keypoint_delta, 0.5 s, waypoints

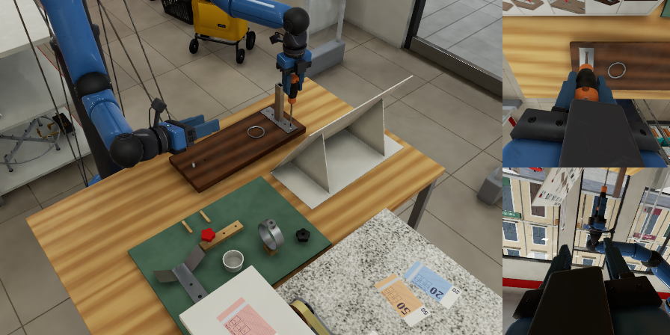R -119 770 899, 76 18 62, -64 35 69, 56. L 121 872 1186, 1 100 -1, -88 1 -47, 33. Base. Camera 1073, -1 72 69, 100 1 0

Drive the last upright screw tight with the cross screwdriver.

R500500500500500500500500500 L501500496548499508451500499 B500500500
